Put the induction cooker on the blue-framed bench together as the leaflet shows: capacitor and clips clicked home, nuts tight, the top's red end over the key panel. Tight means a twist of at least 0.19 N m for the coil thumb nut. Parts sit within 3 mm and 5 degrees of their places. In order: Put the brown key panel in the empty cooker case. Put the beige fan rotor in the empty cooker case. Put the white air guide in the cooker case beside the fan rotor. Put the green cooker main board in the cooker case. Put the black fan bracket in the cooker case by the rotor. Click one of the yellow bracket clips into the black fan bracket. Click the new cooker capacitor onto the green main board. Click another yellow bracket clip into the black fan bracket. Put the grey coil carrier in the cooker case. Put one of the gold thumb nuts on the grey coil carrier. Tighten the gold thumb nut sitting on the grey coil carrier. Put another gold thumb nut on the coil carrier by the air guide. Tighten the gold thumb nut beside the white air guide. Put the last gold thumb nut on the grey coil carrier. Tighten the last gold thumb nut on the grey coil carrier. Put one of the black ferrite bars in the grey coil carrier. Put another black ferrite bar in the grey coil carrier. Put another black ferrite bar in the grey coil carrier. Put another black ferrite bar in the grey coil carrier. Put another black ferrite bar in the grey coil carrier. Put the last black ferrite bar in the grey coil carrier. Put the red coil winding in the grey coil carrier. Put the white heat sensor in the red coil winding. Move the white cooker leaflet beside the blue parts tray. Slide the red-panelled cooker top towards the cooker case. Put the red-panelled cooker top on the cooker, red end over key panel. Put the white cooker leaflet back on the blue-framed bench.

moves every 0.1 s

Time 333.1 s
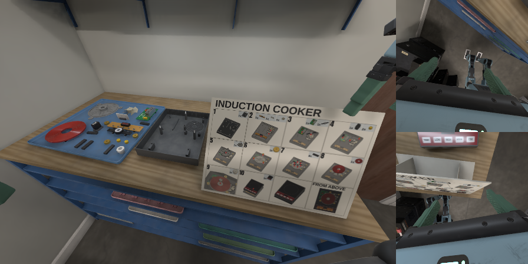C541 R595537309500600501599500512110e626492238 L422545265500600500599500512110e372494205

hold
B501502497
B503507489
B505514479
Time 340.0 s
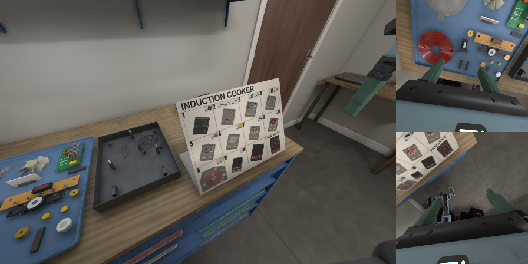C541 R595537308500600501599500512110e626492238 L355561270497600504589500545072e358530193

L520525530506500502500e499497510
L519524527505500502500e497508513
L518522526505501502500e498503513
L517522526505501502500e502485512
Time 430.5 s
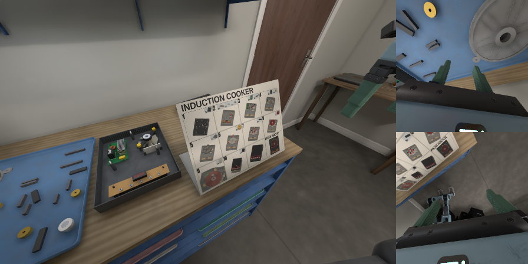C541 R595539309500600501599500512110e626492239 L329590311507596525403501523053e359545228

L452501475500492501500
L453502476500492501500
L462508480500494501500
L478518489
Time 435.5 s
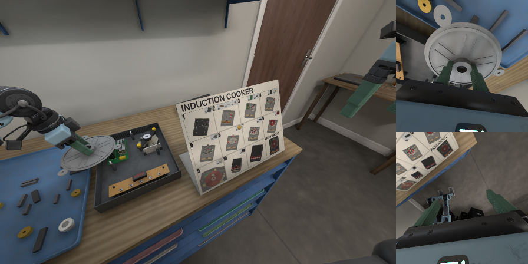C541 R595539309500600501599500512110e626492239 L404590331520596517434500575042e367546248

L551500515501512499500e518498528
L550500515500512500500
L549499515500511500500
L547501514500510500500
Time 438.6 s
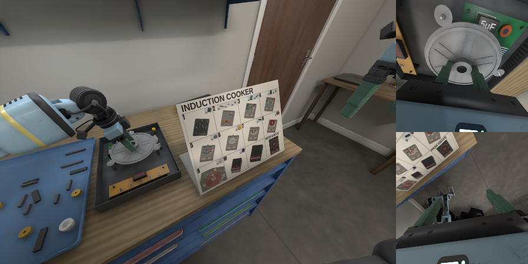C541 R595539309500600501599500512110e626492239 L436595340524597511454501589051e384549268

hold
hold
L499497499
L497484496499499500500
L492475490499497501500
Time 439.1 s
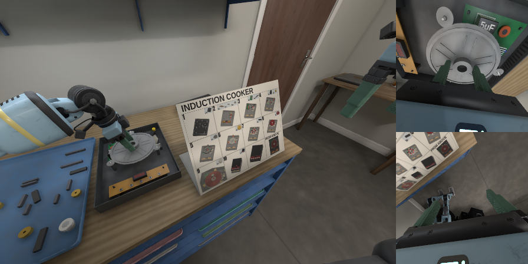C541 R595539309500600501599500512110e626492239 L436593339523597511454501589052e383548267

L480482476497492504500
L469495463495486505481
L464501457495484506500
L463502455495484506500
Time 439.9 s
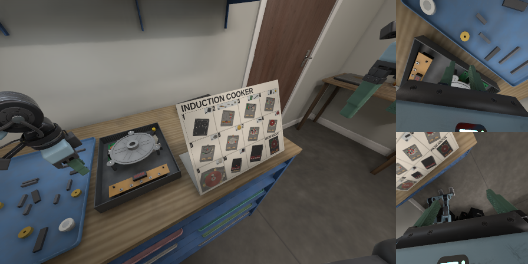C541 R595539309500600501599500512110e626492239 L408590306504600504422501563033e363545241

L480516474497491504500e490500476
L491522487
L497515496499499500500
hold
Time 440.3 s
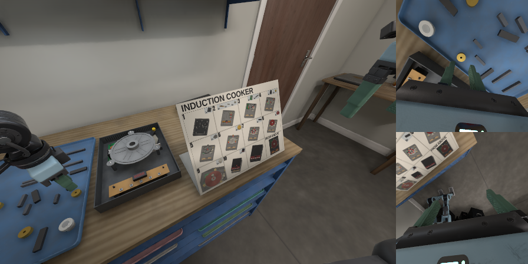C541 R595539309500600501599500512110e626492239 L403597299501600501417500556033e360545234

hold
L500502500
L500513496499501500500
L500525493
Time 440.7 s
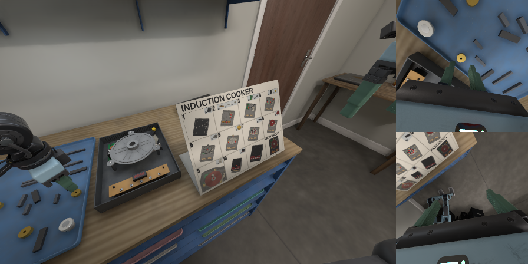C541 R595539309500600501599500512110e626492239 L403599299501600501417501556033e360546233

L499526495
L500519498
L500509500
hold
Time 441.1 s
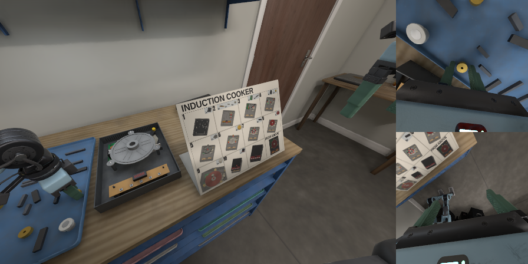C541 R595539309500600501599500512110e626492239 L403607297501600500418501557033e360549232

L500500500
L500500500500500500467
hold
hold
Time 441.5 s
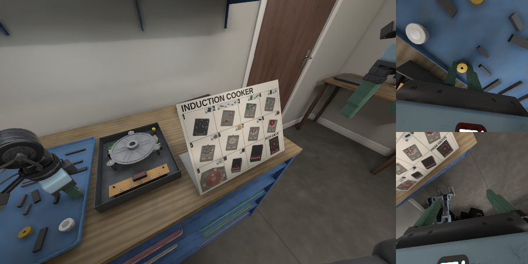C541 R595539309500600501599500512110e626492239 L403607297501600500418501557022e360549232

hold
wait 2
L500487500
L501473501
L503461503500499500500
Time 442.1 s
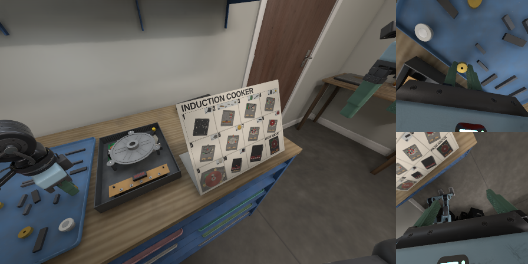C541 R595539309500600501599500512110e626492239 L403600297501600500417501556023e360547232

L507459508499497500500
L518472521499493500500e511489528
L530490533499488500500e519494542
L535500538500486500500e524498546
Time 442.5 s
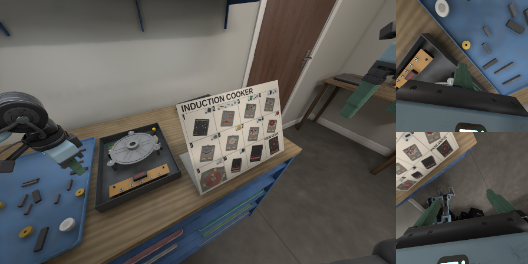C541 R595539309500600501599500512110e626492239 L412590308501600499411502545000e365544244

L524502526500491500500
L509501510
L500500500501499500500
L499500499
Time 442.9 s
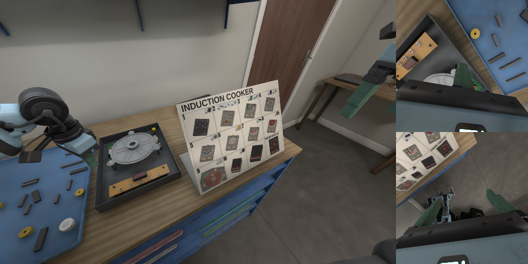C541 R595539309500600501599500512110e627492239 L416591312501600500408501540000e369544252

hold
hold
L492500488500495500533
L482500475500490500500
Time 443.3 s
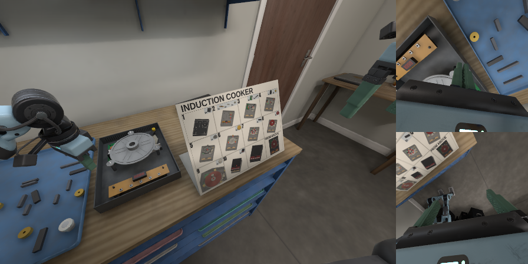C541 R595539309500600501599500512110e626492238 L414591309501600500406501535010e368544249

L475500465500486500500
L473500461500484500500
L472500460500483500500
L471499459500483500500
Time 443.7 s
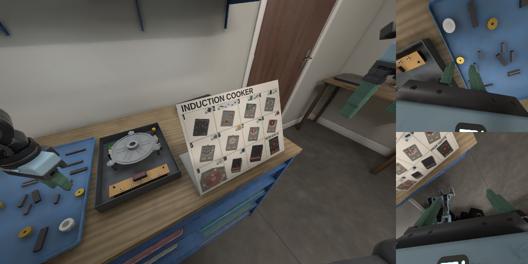C541 R595539309500600501599500512110e627492239 L402591292501600501401501512033e359544231

L470499458499483500500
L470500459499483500500
L473502462500484500500
L477505467500486500500
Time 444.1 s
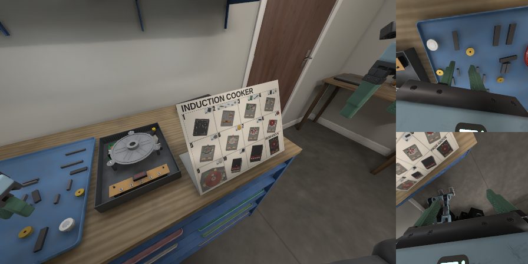C541 R595539309500600501599500512110e627492239 L390591276501600501401501487033e356544209

L485513478499491500500
L493520490
L498515498
hold
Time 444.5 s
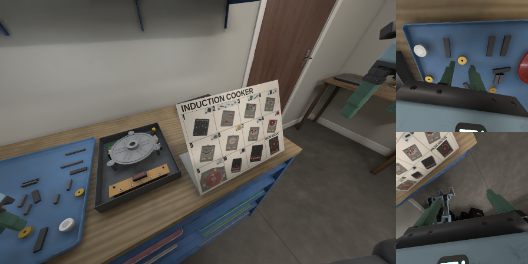C541 R595539309500600501599500512110e627492239 L387597271501600500402501482033e356544200

L500500500
hold
L500502500
L500514501
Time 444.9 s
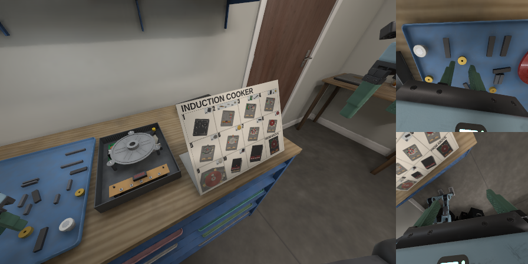C541 R595539309500600501599500512110e626492239 L387598272501600500402501482033e356544201

L500525501
L500525500
L500519499
L500510500
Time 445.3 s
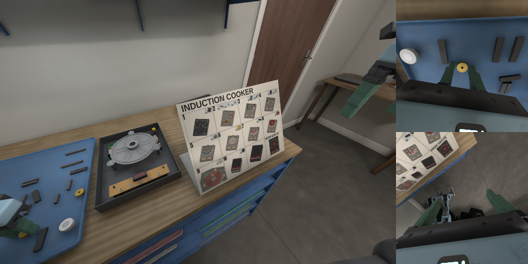C541 R595539309500600501599500512110e627492239 L387608272501600500402501482033e356545201

L500503500
hold
L500500500500500500467
L500500500
hold
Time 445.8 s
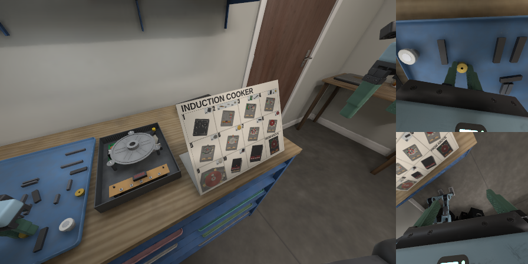C541 R595539309500600501599500512110e626492239 L387608272501600500402501482023e356545201

hold
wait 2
L500488500
L500474501
L502463503
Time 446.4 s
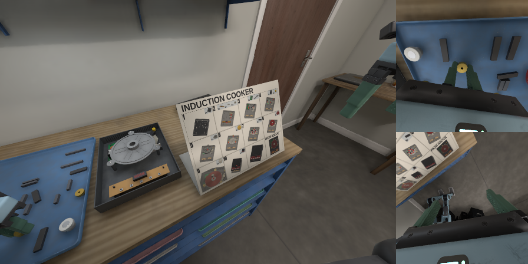C541 R595539309500600501599500512110e627492239 L387602272501600500402501482022e356545201

L505460506500499500500
L514471519500494500500
L524486533500489500500e501499546
L530497540499487500500e504497555
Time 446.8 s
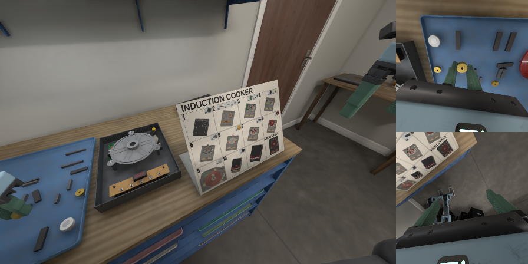C541 R595539309500600501599500512110e627492239 L393591280501600500404501473022e356544212

L530500541500487500500e508498553
L530501541500487500500
L530501540500487500500
L530502540501487500500
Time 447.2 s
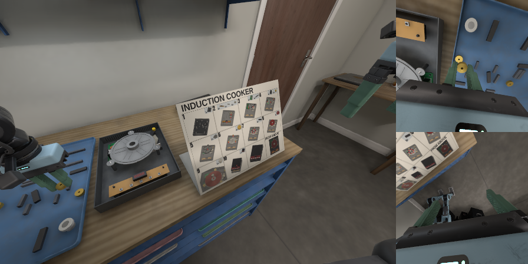C541 R595539309500600501599500512110e626492239 L406590297501600499411501455022e361543235

L530502541501487500500
L529501540500487500500
L527501537500488500500
L523501530501490501500
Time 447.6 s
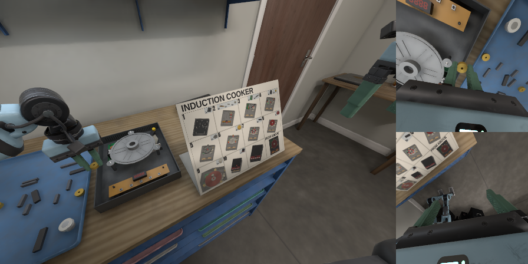C541 R595539309500600501599500512110e626492239 L418591314501600499421500439022e371544253

L517501522501493501500
L509500512501496500500
L503500504
hold
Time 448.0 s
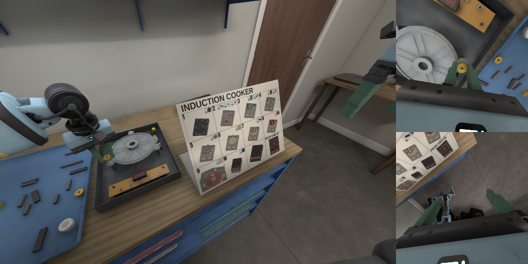C541 R595539309500600501599500512110e626492239 L423591320501600500426501433022e375544259

hold
hold
hold
L499502500
L499504501
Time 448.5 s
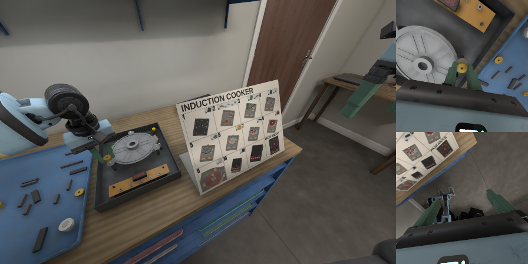C541 R595539309500600501599500512110e626492239 L423592320501600500426501433022e375544259

L499505501
L500505500
L500506499e500499500
L500506499
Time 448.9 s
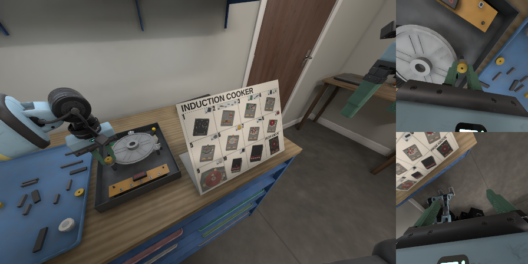C541 R595539309500600501599500512110e626492239 L423594320501600500425500433022e375545259

L500505500501500500500
L500506500
L500506500
L500507500
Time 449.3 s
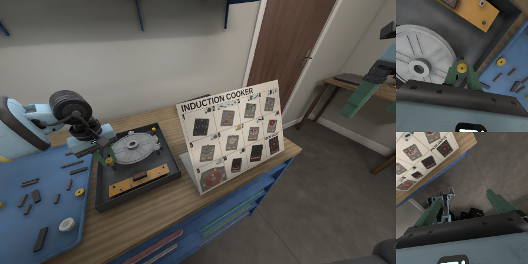C541 R595539309500600501599500512110e626492239 L423595320501600501425501433022e375545259

L500500500
hold
hold
hold
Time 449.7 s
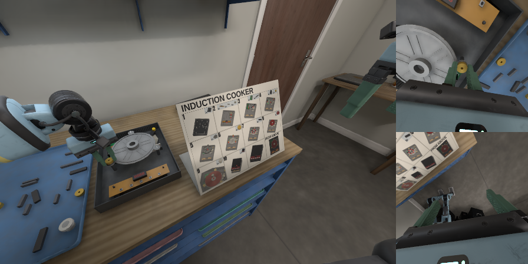C541 R595539309500600501599500512110e626492239 L423595320501600501425501433022e375545259

hold
hold
L500500500499522500500
L500500500499544500500
L500500500500552501500
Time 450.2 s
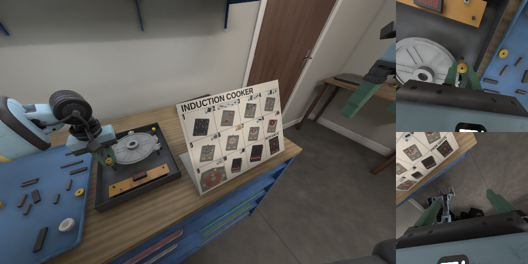C541 R595539309500600501599500512110e626492239 L423595320501600500408501460022e375546259

L500500500500552501500
L500500500499552501500
L500500500499553501500e500497500
L500500500500553500500
